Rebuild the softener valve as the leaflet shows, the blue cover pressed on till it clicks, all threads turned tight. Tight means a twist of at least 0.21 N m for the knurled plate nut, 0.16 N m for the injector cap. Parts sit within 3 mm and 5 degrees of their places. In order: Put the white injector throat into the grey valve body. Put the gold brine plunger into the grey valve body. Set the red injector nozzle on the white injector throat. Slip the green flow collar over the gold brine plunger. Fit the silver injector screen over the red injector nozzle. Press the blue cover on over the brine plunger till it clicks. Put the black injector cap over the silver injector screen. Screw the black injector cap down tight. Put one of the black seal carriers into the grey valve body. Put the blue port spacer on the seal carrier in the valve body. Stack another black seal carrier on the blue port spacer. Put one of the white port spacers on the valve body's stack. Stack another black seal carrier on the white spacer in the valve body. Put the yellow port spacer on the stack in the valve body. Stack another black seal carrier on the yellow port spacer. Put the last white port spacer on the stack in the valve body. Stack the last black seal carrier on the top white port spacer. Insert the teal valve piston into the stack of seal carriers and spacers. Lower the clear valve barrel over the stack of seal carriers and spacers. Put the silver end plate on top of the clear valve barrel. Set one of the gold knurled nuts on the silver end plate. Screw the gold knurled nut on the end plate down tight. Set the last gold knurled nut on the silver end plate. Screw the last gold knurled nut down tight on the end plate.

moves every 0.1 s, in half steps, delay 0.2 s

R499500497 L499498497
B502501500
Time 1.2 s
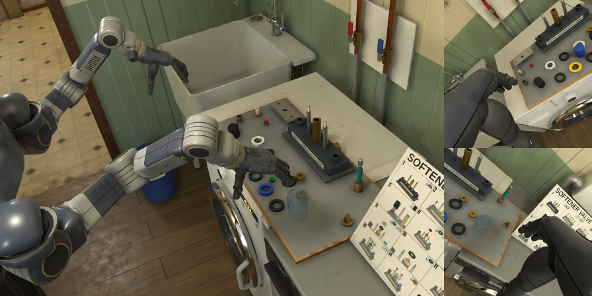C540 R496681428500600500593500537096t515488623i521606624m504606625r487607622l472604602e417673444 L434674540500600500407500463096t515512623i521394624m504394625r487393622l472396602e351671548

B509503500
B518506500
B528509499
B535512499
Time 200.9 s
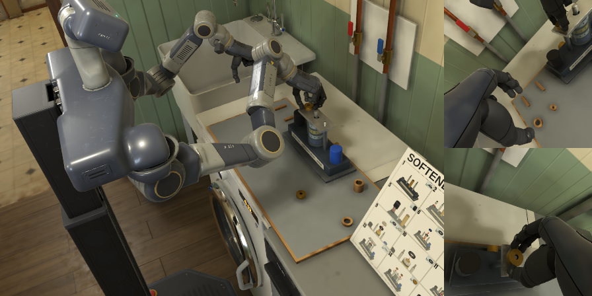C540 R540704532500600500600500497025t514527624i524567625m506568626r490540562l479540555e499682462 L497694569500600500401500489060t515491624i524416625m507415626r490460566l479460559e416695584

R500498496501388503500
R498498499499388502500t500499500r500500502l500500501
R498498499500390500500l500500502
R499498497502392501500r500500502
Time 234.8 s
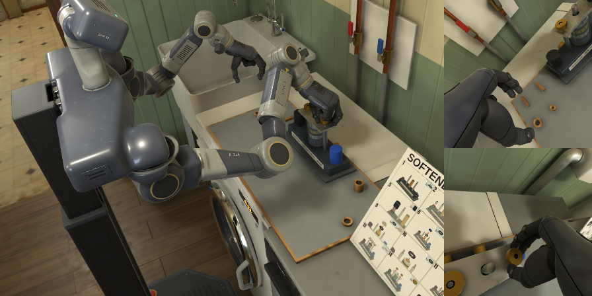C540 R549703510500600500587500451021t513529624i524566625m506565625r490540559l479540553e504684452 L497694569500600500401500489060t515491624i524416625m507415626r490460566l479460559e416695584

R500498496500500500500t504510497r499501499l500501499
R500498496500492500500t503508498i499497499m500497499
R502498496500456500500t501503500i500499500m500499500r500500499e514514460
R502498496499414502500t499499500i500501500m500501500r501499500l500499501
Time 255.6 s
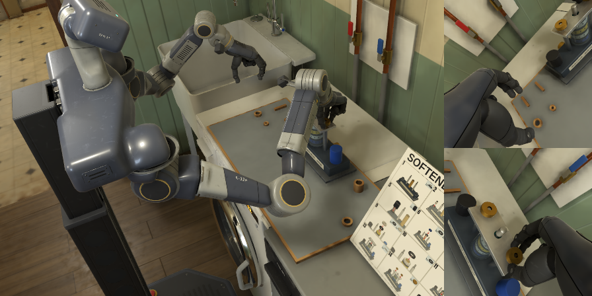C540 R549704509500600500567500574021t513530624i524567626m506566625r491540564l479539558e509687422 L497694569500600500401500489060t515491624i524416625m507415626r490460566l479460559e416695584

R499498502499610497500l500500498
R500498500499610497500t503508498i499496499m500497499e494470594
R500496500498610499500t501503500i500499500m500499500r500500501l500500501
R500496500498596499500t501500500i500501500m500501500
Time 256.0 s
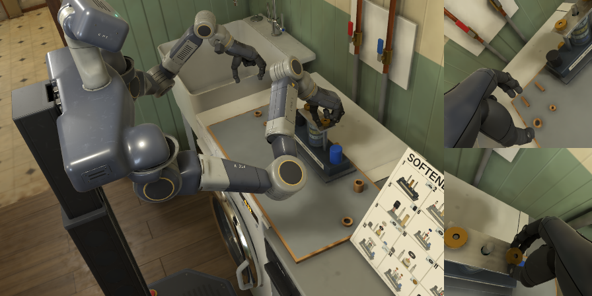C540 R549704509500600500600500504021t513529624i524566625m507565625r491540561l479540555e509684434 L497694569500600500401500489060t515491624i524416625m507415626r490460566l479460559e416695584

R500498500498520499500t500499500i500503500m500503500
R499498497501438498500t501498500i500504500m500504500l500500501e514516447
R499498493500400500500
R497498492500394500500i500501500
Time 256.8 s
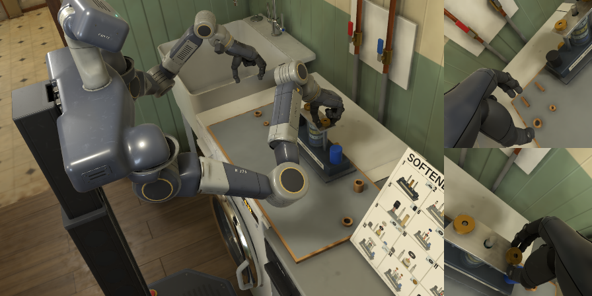C540 R549704509500600499589500546028t514526625i524570625m507570625r491540562l479540557e510685429 L497694569500600500401500489060t515491624i524416625m507415626r490460566l479460559e416695584

R502498496502396501500t501506500i500496500m500495500
R502498496502402501500i500496500l500500502
R498498499502466501500t501501500i500499500m499500500e504490505
R496500500500548500500t501504498i500497499m500499499r500500499l500500499
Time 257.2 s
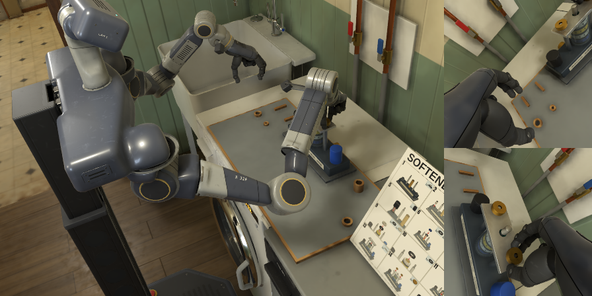C540 R550704509500600499531501595023t515529625i524568625m507567625r490540566l479539560e510686422 L497694569500600500401500489060t515491624i524416625m507415626r490460566l479460559e416695584

R495500497501592498500t501509497i499496499m500497499r500500497l501500497
R496498498501602498500t502512497i499495499m500495498
R497498501500606500500r500500497l501501497e504488531
R497498501500608500500i499494499m500494498r500500497l501501497
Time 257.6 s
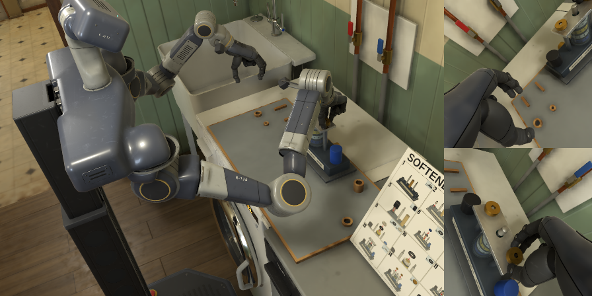C540 R549704509500600500561500580022t514530624i524568625m506567625r490540564l479539558e510686421 L497694569500600500401500489060t515491624i524416625m507415626r490460566l479460559e416695584

R499498502501610498500
R500498500499610497500m500495499r500500498l500500498
R500496500498610499500t501505499i500498500m500498500l500500499e489468600
R500496500498610499500t500501500i500501500m500501500r500500501l500500501
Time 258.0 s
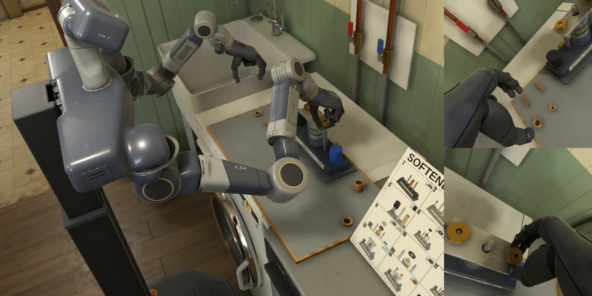C540 R549704509499600501599501512021t514529624i524566625m507565625r490540561l479540555e510683431 L497694569500600500401500489060t515491624i524416625m507415626r490460566l479460559e416695584

R500498500499554497500t500499500i500503500m500502500
R501498498499468497500t501498500i500504500m500504500
R501498494500412500500i500503500e518522417
R499498493500394500500i500501500
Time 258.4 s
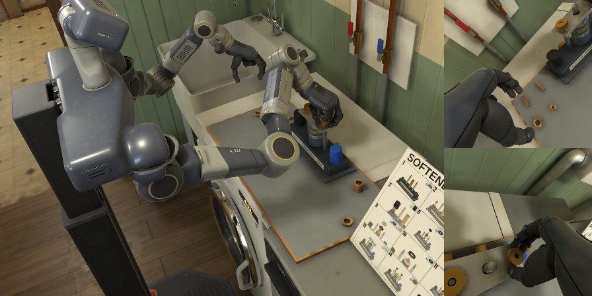C540 R549704510500600500593500463025t512527625i524568625m507568625r490540561l479540555e507679448 L497694569500600500401500489060t515491624i524416625m507415626r490460566l479460559e416695584

R498498495500392500500
R497498496500392500500i500499500e502518422
R499498497500392500500m500499500
R501498498502394501500t501498500m500500499r500500502l500500502
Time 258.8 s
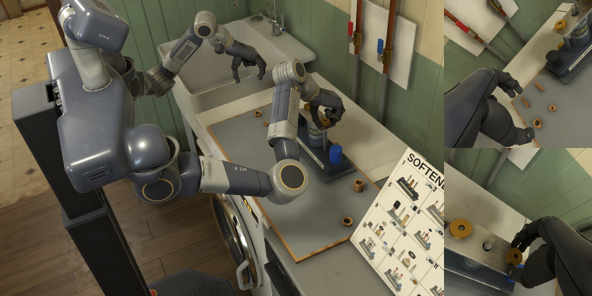C540 R549704509500600499592500539028t514526625i524570625m507570625r490540561l479540556e510684430 L497694568500600500401500489060t515491624i524416625m507415626r490460566l479460559e416695584

R501498498502396501500t501506500i500495500m500495500r500500505l500499504
R499498497502398501500t501506500
R501498498503436499500i500494500
R498498499503514499500t500502499i500497499m500499499
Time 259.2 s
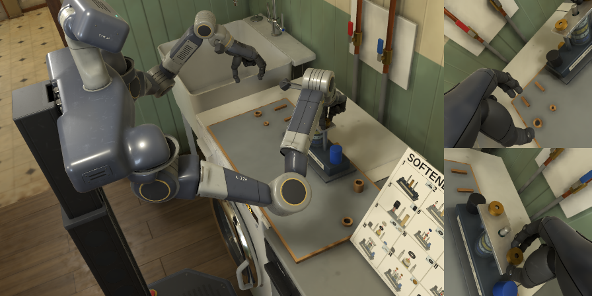C540 R549704509500600499538501593025t514528625i524568626m507567625r490540565l478539558e510685421 L497694569500600500401500489060t515491624i524416625m507415626r490460566l479460559e416695584

R495500497500578500500t501507498i499496499m500499499r500501498l501500499e490524502
R495500497500604500500t502512496i499495498m500497498r500500497l501500497
R496498500500608500500i499494498m499495498
R497498501500610500500i499493498r500500497l501500497
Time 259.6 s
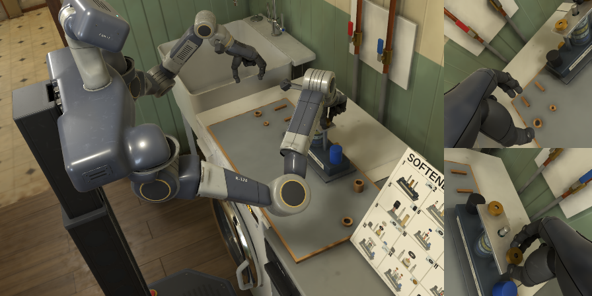C540 R549704509500600500555500584022t513529624i524567626m507567625r490540565l479539559e509687422 L497694569500600500401500489060t515491624i524416625m507415626r490460566l479460559e416695584

R499498502498610499500i499492498m500494498r500500497l501500497e505472564
R500496500499610497500m500495499r500500497
R500496500499610497500r500500497l500500498
R500496500498610499500t504512497i499494499m500497499r500500497l500500498e484464602
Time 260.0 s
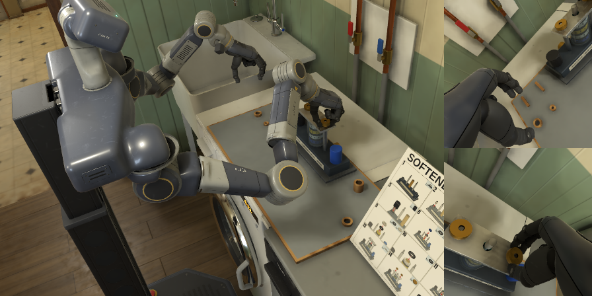C540 R549705509499600500598501518021t513529624i524566625m506565624r490540561l479539555e509685431 L497694569500600500401500489060t515491624i524416625m507415626r490460566l479460559e416695584

R498496499498592499500
R499496497498552499500
Rr500501498l500501499
hold
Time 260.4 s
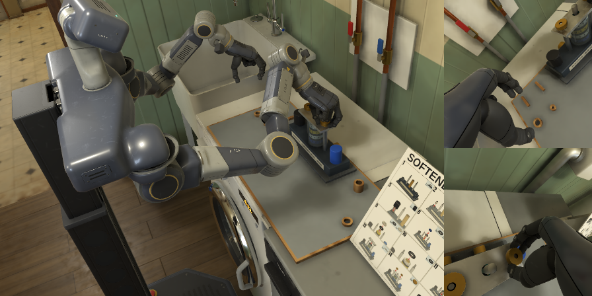C540 R549704510500600500587500450021t513529624i524566626m506565625r490540558l479539553e507679450 L497694569500600500401500489060t515491624i524416625m507415626r490460566l479460559e416695584

hold
R501498498501456498500t502507498i499496499m500498499
R502498496500410500500t500501500i500499500m500499500r500500501e521526416
R500498496500392500500t500499500i500501500m500501500
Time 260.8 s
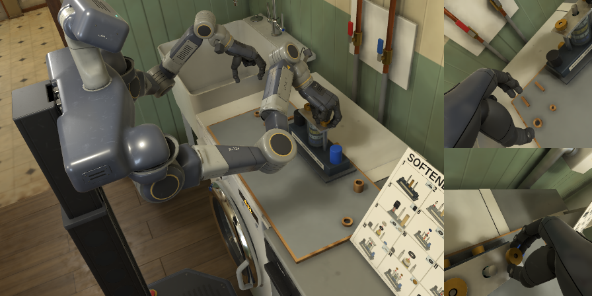C540 R549704510500600500587500451021t514529624i524566626m506565625r491540557l479540552e506678452 L497694569500600500401500489060t515491624i524416625m507415626r490460566l479460559e416695584

R499498497500390500500t500498500i500503500m500503500
R499498497500390500500t499497500i500504500m500505500e506520415
R499498497502392501500
R497498496502394501500m500501500
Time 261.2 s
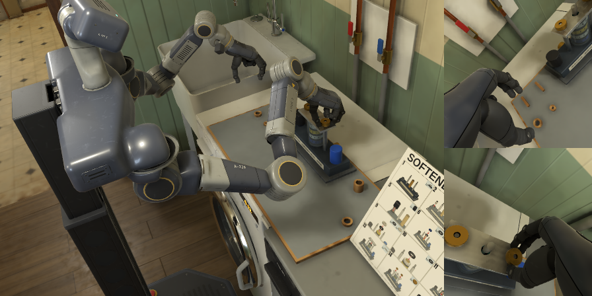C540 R549704509500600499596500527026t514526624i524568626m506567625r491540558l479540552e509684434 L497694569500600500401500489060t515491624i524416625m507415626r490460566l479460559e416695584

R497500496502394501500t501504500i500495500m500497501r499500508l500499508
R499500497502396501500t502506500i500493500m500496501
R501498498502402501500i500493499m500501500
R498498499503464499500t501502500i499499499e505488503
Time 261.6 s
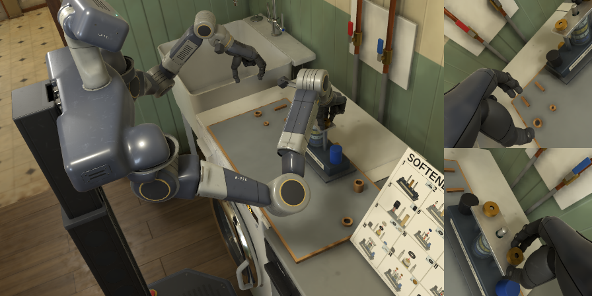C540 R549704509500600499548501587027t514526624i524568626m506568625r490540562l479539556e509687422 L497694569500600500401500489060t515491624i524416625m507415626r490460566l479460559e416695584

R496498498501546498500t500504499i499495499m500497499l501500500
R496498495500592500500t500510498i499494499m500494499r500500498l501500497
R496498498500604500500t501511497i499492499m500493499r500500497
R498498499500606500500t501511497i499492498m500493498
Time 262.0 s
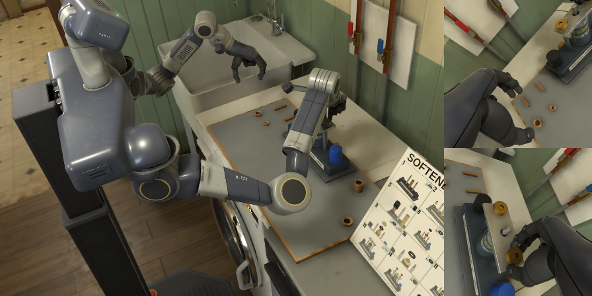C540 R549704509500600499544501590024t514528625i524567626m506568625r490540566l479539560e510685421 L497694569500600500401500489060t515491624i524416625m507415626r490460566l479460559e416695584

R500498500500608500500r500500497l501500497e504486554
R501498498501608498500r500500497
R499498497501606498500t501510497i498494498m499495498l500500498
R499498497500606500500t501505499i499498499m500498499r500501500l500500501e490468594
